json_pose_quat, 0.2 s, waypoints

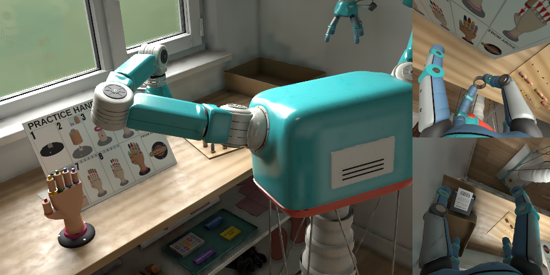R 438 -323 328, 0 0 -100, 0 100 0, 126, tips 0 -73 123, 72 0 123, 0 72 123, -72 0 123. L 352 401 187, 1 0 -100, 99 14 1, 18, tips 0 12 123, 81 0 119, 0 -19 124, -85 0 117. Base. Camera -935 692 797, 84 -28 -46, -35 -93 -7
{"right": {"position": [0.438, -0.323, 0.328], "rotation": [0.001, 0.000, -1.000, 0.000], "gripper": 0.126, "thumb": [0.000, -0.073, 0.123], "index": [0.072, 0.000, 0.123], "middle": [0.000, 0.072, 0.123], "ring": [-0.072, 0.000, 0.123]}, "left": {"position": [0.352, 0.401, 0.187], "rotation": [0.004, 0.657, 0.754, 0.000], "gripper": 0.018, "thumb": [0.000, 0.012, 0.123], "index": [0.081, 0.000, 0.119], "middle": [0.000, -0.019, 0.124], "ring": [-0.085, 0.000, 0.117]}, "base": [0.000, 0.000, 0.000]}

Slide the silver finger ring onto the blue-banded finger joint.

{"right": {"position": [0.438, -0.324, 0.328], "rotation": [0.000, 0.000, -1.000, 0.000]}, "left": {"position": [0.298, 0.483, 0.212], "rotation": [0.001, 0.657, 0.754, 0.000], "gripper": 0.004, "thumb": [0.000, 0.006, 0.120], "index": [0.079, 0.000, 0.120], "middle": [0.000, -0.008, 0.120], "ring": [-0.087, 0.000, 0.117]}, "base": [0.000, 0.000, 0.001]}
